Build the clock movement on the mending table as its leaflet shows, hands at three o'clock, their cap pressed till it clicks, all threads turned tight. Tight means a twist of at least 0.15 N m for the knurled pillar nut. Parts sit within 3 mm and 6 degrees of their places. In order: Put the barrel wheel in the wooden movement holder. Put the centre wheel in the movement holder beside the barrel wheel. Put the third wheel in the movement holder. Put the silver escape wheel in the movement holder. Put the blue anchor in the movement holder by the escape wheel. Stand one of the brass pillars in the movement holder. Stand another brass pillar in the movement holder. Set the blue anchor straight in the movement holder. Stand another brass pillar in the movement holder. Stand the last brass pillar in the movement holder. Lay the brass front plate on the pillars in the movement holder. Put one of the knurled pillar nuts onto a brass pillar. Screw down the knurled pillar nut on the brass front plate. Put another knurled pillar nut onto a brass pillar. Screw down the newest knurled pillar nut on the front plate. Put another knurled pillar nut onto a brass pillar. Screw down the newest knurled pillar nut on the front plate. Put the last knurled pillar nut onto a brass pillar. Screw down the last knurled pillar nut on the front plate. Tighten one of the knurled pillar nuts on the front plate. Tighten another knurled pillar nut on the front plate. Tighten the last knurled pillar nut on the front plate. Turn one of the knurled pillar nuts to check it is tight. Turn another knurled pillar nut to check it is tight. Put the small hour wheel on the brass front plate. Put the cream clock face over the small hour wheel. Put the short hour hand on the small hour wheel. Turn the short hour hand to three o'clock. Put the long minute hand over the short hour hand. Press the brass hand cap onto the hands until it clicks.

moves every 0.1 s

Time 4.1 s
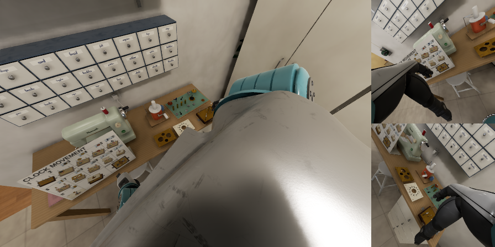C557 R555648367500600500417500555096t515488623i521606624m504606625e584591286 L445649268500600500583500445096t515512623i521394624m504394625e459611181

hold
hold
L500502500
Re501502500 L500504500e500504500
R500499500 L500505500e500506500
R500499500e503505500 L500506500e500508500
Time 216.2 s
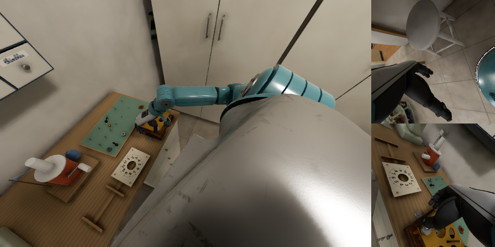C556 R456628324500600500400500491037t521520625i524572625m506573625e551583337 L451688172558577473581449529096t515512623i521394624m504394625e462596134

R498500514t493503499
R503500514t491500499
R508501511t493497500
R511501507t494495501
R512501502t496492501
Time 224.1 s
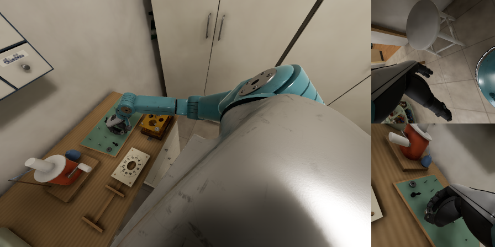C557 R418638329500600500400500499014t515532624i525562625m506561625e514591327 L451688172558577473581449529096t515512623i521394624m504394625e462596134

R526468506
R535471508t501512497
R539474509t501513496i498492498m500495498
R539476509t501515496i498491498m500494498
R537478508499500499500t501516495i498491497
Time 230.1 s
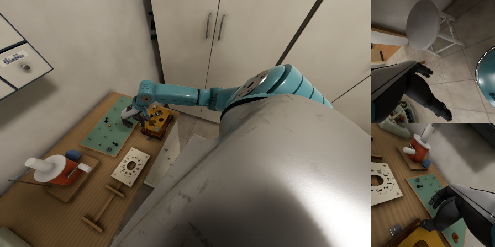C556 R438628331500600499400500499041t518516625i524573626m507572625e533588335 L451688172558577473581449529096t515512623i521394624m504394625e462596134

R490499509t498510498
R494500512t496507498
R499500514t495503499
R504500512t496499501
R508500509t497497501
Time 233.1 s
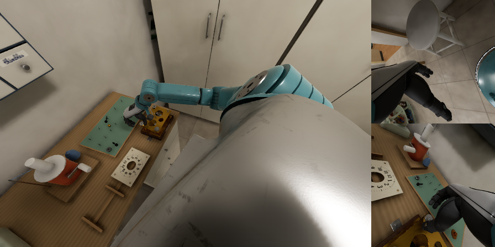C557 R441628333500600500400500499044t512513625i524573626m507572625e536587336 L451688172558577473581449529096t515512623i521394624m504394625e462596134

R488500497t506507500
R488500503t502509499
R491500508t499508499
R493499511t496509499
R498499514t494507499
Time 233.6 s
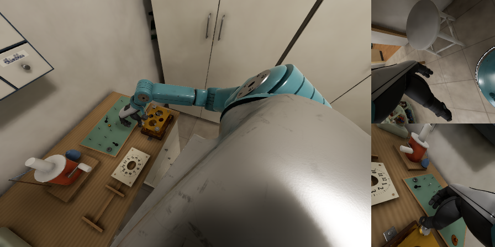C556 R436628333500600499400500499038t523519625i524573626m507572625e531588335 L451688172558577473581449529096t515512623i521394624m504394625e462596134

R503500514t492504499
R508501511t491500500
R511501507t492497500
R513501502t493493501
R513501497t496491502
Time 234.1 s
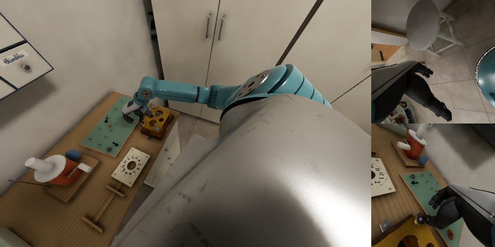C557 R439628338500600500400500499028t512529623i524573626m507572625e535586337 L451688172558577473581449529096t515512623i521394624m504394625e462596134

R510501492t500490502
R507502489t503490502
R502502487t506492501
R498501486t508495501
R493500489t509500500
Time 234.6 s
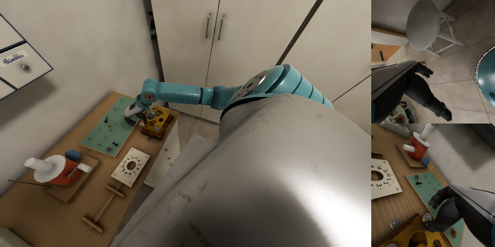C557 R441628333500600500400500499043t510514625i524573626m507572625e537587336 L451688172558577473581449529096t515512623i521394624m504394625e462596134

R489500492t508504500
R488500497t505507500
R488500503t502509500
R490500508t500510499
R493500510t497510499
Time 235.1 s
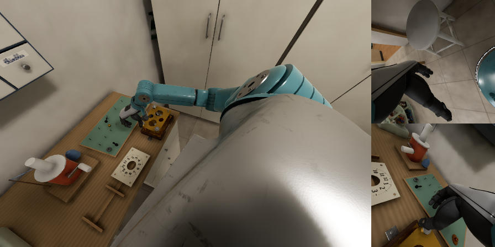C556 R437628332500600499400500499041t522516625i524573626m507572625e532588335 L451688172558577473581449529096t515512623i521394624m504394625e462596134

R496500509t494509499
hold
Rt491503499
Rt493500500
Rt495498500
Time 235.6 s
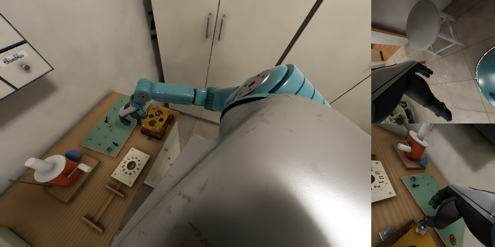C557 R435628335500600500400500499031t516526624i524573626m507572625e531587335 L451688172558577473581449529096t515512623i521394624m504394625e462596134

R500500500t499496501
R501500503t501495501
R503500507t502494501
R507500509t501494501
R510501508t500492500
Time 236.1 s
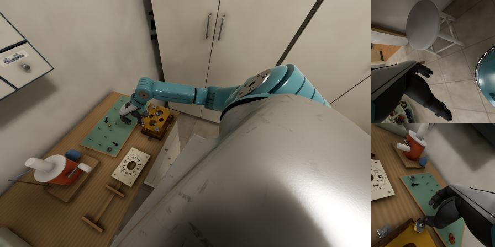C557 R436628337500600500400499499030t517527624i524573626m507572625e532587336 L451688172558577473581449529096t515512623i521394624m504394625e462596134

R513501504t498490501
R514501499t499488501
R512501493t501489501
R508501489t503491501
R503501488
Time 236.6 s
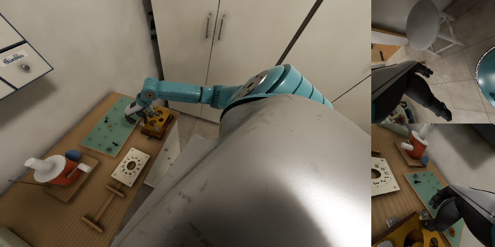C557 R441628336500600500400500499041t514516624i524573626m507572625e537586336 L451688172558577473581449529096t515512623i521394624m504394625e462596134

R499500488t503499500
R495500490t502502500
R491500493t500506500
R489500497t499507500
R488500501t498509499
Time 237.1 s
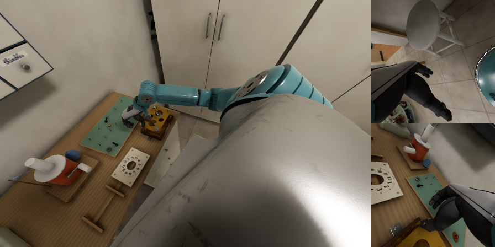C557 R439629331500600499400500499043t517514625i524573626m507572625e534588335 L451688172558577473581449529096t515512623i521394624m504394625e462596134

R489500507t498509499
R491500511t496510499
R496500514t493509499
R501500516t491506499
R504500512t491501499
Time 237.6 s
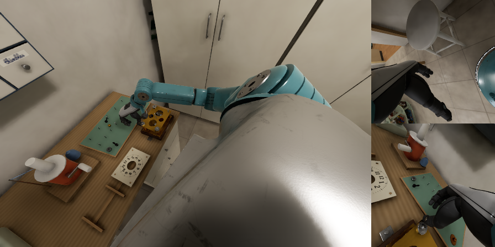C556 R435629335500600499400500499030t518527624i524573626m507572625e531587336 L451688172558577473581449529096t515512623i521394624m504394625e462596134

R503500506t495498500
Rt500495501
Rt503495501
hold
R503500501t504496500
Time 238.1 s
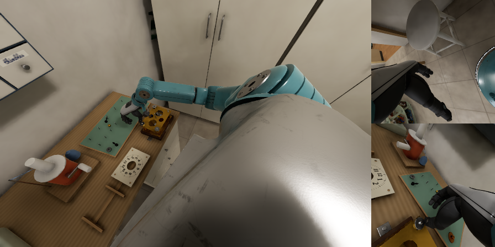C557 R436628337500600500400500499032t513525624i524573626m507572625e532587336 L451688172558577473581449529096t515512623i521394624m504394625e462596134

R507500502t504495500
R511500501t504494501
R512501498t503494501
R511501493t504493501
R509502489t504493501
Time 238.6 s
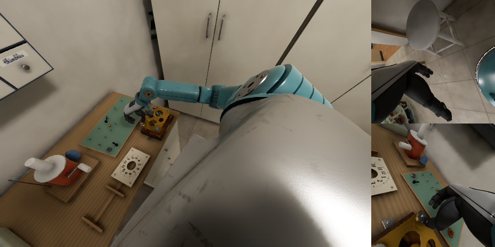C557 R440628337500600500400500499035t512522624i524573626m507572625e536586336 L451688171558577473581449529096t515512623i521394624m504394625e462596134

R505502487t506494501
R499501486t507498501
R494500488t505502501
R491500493t502504500
R489500497t500505500
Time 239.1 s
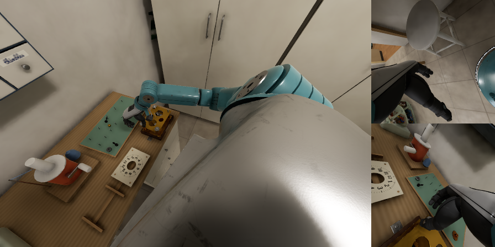C557 R440629332500600500400500499041t519516625i524573626m507572625e535588335 L451688172558577473581449529096t515512623i521394624m504394625e462596134

R489500501t498505499
R490500506t497505499
R493500510t496504499
R496500510t494504500
R498500508t491503500
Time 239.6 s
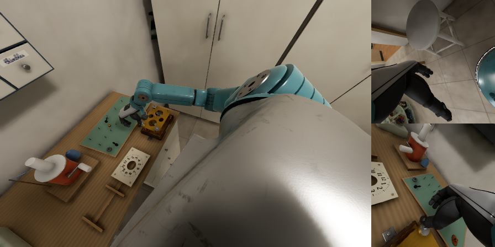C556 R435629334500600499400500499035t523522624i524573626m507572625e531588335 L451688172558577473581449529096t515512623i521394624m504394625e462596134

Rt489502500
Rt488501499
Rt489499499
Rt492497499
R501494500t496497500i500498500
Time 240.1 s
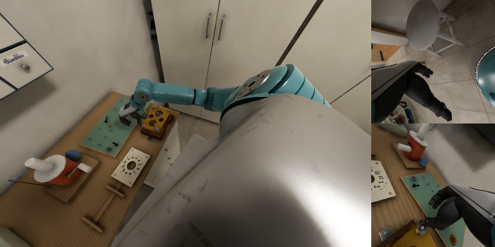C557 R435629335500600500400500499032t511525623i524573626m507572625e531588335 L451688172558577473581449529096t515512623i521394624m504394625e462596134

R501482500t499497501
R497475497t502497501i500499500
R490478492500501500500t505499501
R481490483500502500500t505500500
R473503475500502500500t504500500
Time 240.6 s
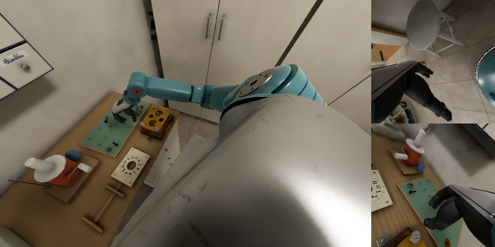C557 R433620332500600500400500500034t512522624i523571626m507572625e526586336 L451688172558577473581449529096t515512623i521394624m504394625e462596134

R467512469500502500500
R464515467500503500500t501500500
R463516466500503500500
R463516467500503501500
R467518470501503501500
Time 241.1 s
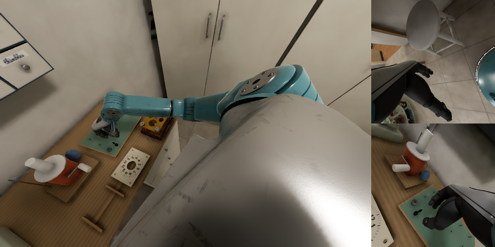C557 R413627314500600499400500505034t515522624i524571626m507572625e508591324 L451688172558577473581449529096t515512623i521394624m504394625e462596134

R473522475
R481523482500501500500
R491521491
R497515498
hold
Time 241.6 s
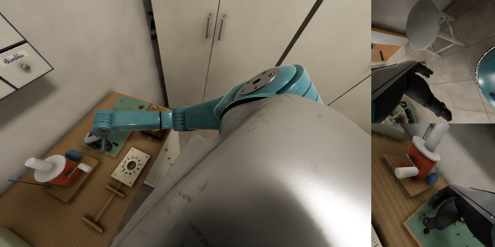C557 R404638306500600500400500507034t515522624i524571626m507572625e500593315 L451688172558577473581449529096t515512623i521394624m504394625e462596134

hold
hold
hold
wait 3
R501507501
R502514501
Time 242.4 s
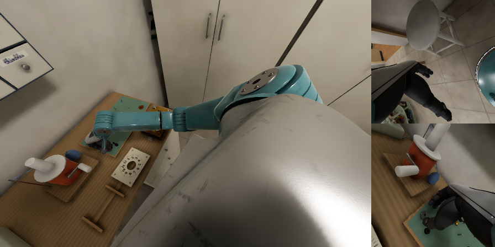C557 R404639306500600500400500507034t515522624i524571626m507572625e500594315 L451688172558577473581449529096t515512623i521394624m504394625e462596134

R502515501
R501512500
R500507500
R500503500
hold
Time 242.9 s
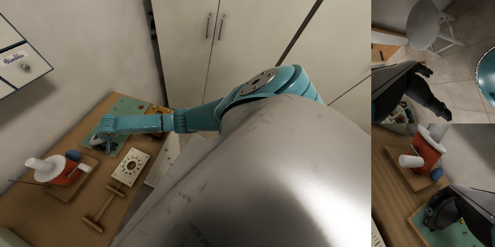C557 R405644307500600500400500507034t515522624i524571626m507572625e501595314 L451688172558577473581449529096t515512623i521394624m504394625e462596134

hold
Rt500505500i500494500m500495500
hold
Rt500505500i500494500
Rt500504500i500494500m500495500
Rt500504500i500494500m500495500
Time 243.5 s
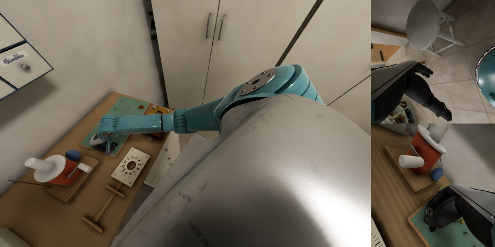C557 R405644307500600500400500507021t515528624i524563626m507566625e501595314 L451688172558577473581449529096t515512623i521394624m504394625e462596134

Rt500504500i500494499m500495500
Rt500504500i500497499m500495500
Rt500499500i500499499m500495500
Rm500495500
Rt501505498i500497499m499499499
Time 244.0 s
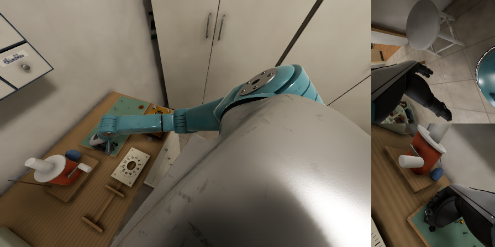C557 R405644307500600500400500507017t515527625i524561625m507559626e501595314 L451688172558577473581449529096t515512623i521394624m504394625e462596134

Rt501513497i499495499m499498498
Rt501515496i499494498m499498498
Rt501512497
Ri499493498m500496498
Rt502511497
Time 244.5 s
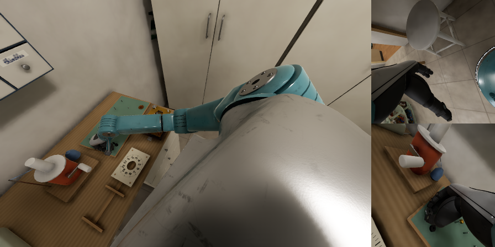C557 R405644307500600500400500507014t514531624i524561625m506560625e501595314 L451688172558577473581449529096t515512623i521394624m504394625e462596134

Ri499492498
Rt502512497
R500494500
R501481501t502513497
R507470505500497500500i498492497
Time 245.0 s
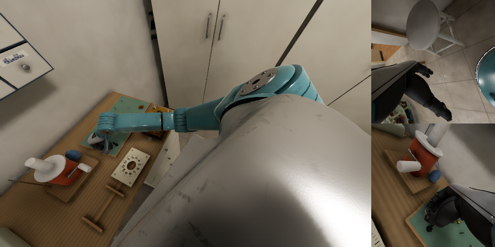C557 R405641307500600500400500507014t515531624i525561626m506560624e501594315 L451688172558577473581449529096t515512623i521394624m504394625e462596134

R517464512500492500500t502513496
R527468518500487500500t502514496i498491497m500495498e522488532
R533477523500484500500t502515495
R536486524500482500500i498490497
R537489525500481499500
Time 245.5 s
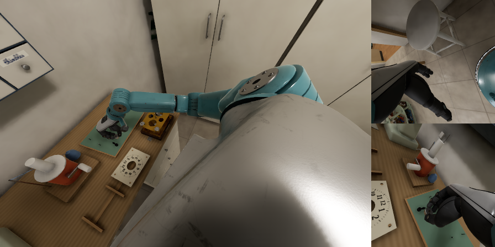C557 R421627317499600500402499481013t515532624i524561626m506560624e513589329 L451688172558577473581449529096t515512623i521394624m504394625e462596134

R537489525500482499500
R537489526499482500500
R537490526499482500500
R537490525500482499500
R537490525500482499500
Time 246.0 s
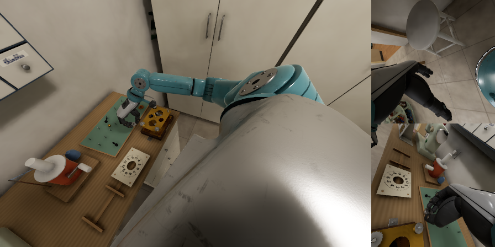C557 R438621330500600500412500453013t515532624i524561626m506560624e529581341 L451688172558577473581449529096t515512623i521394624m504394625e462596134

R537490525500482500500
R537490525500482500500
R536490525500482499500
R536490525500482499500
R536489525500482499500
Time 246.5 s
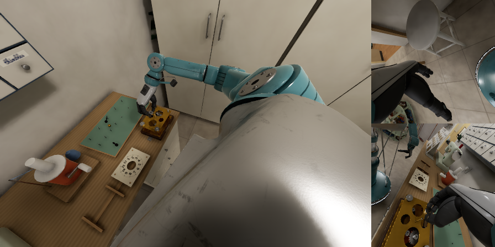C557 R460615344500600500434500425013t515532624i524561626m506560624e540572346 L451688172558577473581449529096t515512623i521394624m504394625e462596134

R537491525500482499500
R535494525500482500500
R531503521500485500500
R524516516500488499500
R515523510500492499500
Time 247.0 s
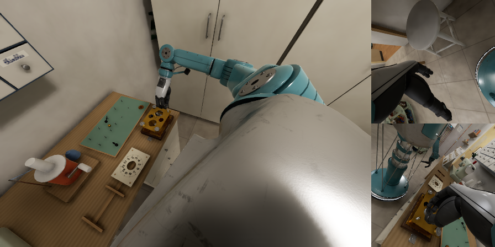C557 R475618355500600500457500410013t515532624i524561626m506560624e545568348 L451688172558577473581449529096t515512623i521394624m504394625e462596134

R506522504
R502515501
R500507500
R500502500t502514496i498489496m500496499
hold
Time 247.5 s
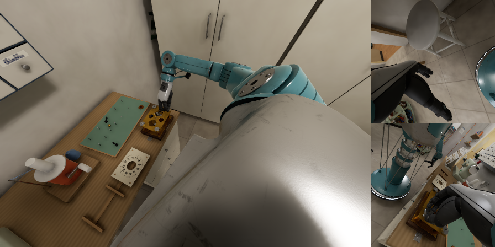C557 R476623356500600500458500409014t515531624i524561625m507560625e545570347 L451688172558577473581449529096t515512623i521394624m504394625e462596134

hold
Re499504498
Re497512494
Re494518491
Re492520489
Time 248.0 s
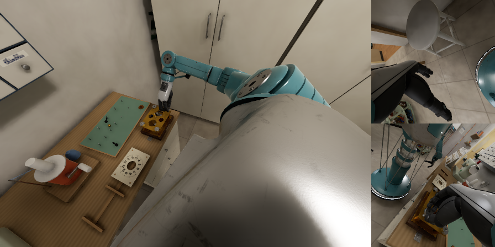C557 R476623356500600500458500409014t514531624i524561625m507560625e543574345 L451688172558577473581449529096t515512623i521394624m504394625e462596134

Re491521488
Re489521487
Re487520487
Re489514490
hold
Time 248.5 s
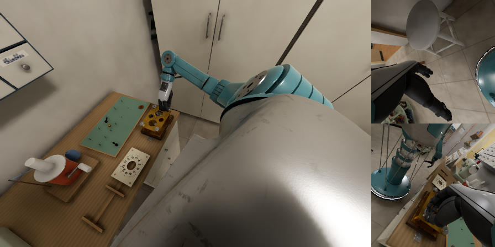C557 R476623356500600500458500409014t514531624i524561625m507560625e538584338 L451688172558577473581449529096t515512623i521394624m504394625e462596134

hold
hold
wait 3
R498501501
R497502502500500499500e498496503
R498502501e500494505
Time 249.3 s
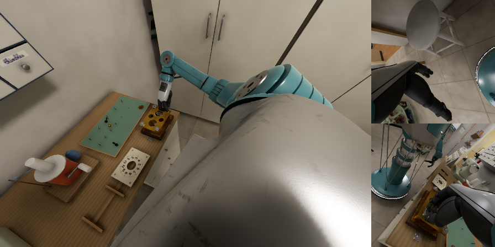C557 R476623356501600500458500409014t514531624i524561625m507560625e537584338 L451688172558577473581449529096t515512623i521394624m504394625e462596134

Re503495504
R500501500
R500502500e503496503
R500504500e504495503
R500504500e503496503
